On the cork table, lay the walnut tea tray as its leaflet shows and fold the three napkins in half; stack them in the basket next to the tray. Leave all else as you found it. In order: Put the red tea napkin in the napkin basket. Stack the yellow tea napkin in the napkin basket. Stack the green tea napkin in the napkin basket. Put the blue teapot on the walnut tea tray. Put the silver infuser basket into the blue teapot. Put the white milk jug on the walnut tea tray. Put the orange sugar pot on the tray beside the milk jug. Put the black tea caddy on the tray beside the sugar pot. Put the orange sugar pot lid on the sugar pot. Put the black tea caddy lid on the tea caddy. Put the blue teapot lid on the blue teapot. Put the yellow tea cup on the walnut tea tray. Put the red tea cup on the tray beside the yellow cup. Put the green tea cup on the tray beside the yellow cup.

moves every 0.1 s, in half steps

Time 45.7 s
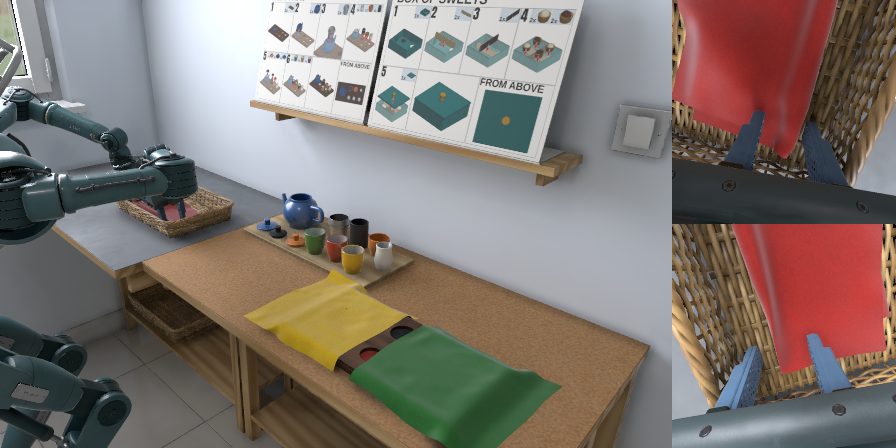C524 R383657600504598517568484571047e413593522 L344656638518598506432517429035e264577642

R499500498490500511500 L500502500500500500494
R498500501490500511500
R499500498490500511500 L500502500500500500494
R499500498491500508500
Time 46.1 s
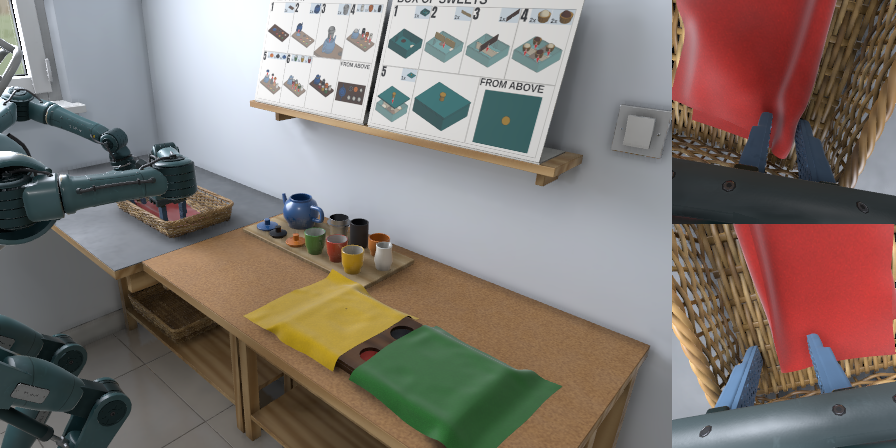C524 R383656600497599510569494572047e412594524 L344657638518598506432517428025e264577642

R500500500493500505500
hold
hold
hold
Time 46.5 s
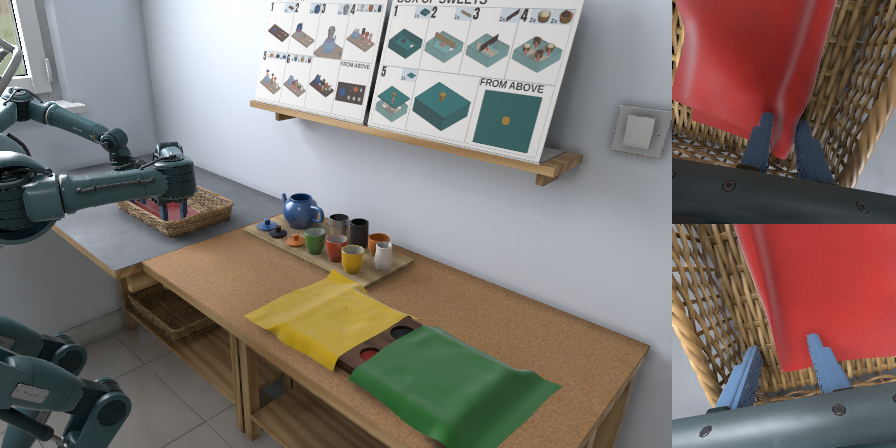C524 R383656599494600506569500572047e411594525 L344657638518598506432517429023e264577642

L500500500500500500494
hold
hold
hold
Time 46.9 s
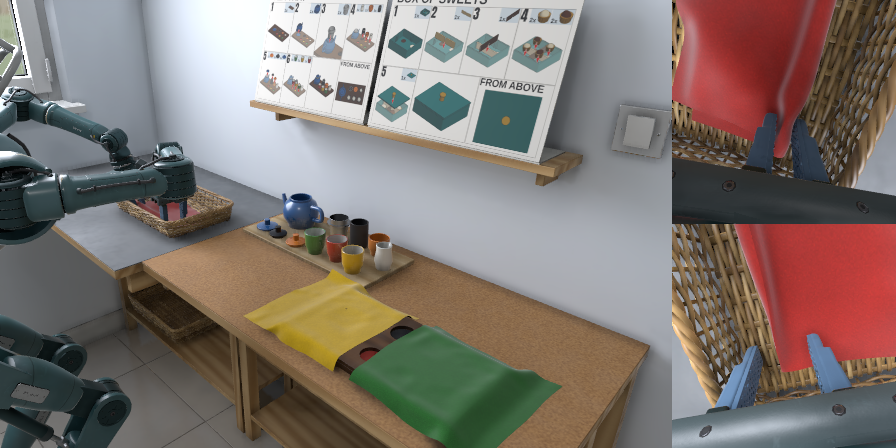C524 R383656599494600506569499572047e411594525 L344657638518598506432517429017e264577642

L500500500500500500493
hold
hold
hold
L500502500500500500497
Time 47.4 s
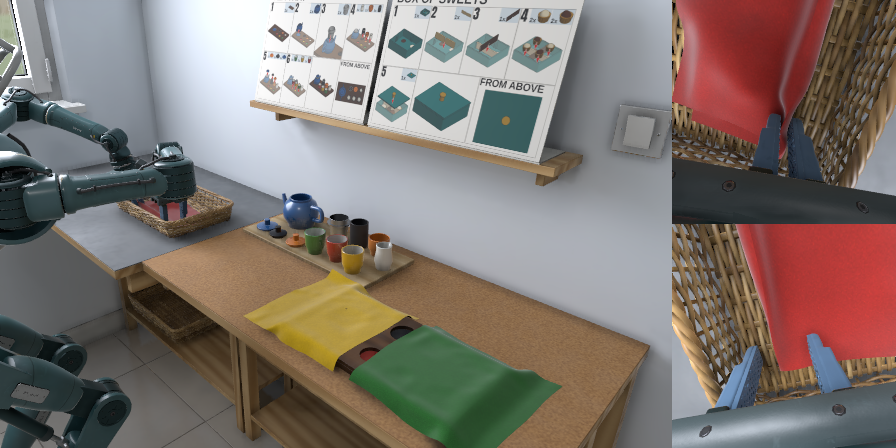C524 R383656599494600506569499572047e411594525 L344657638518598506432517429010e264577642

hold
L500502500500500500504
hold
L500500500500500500495
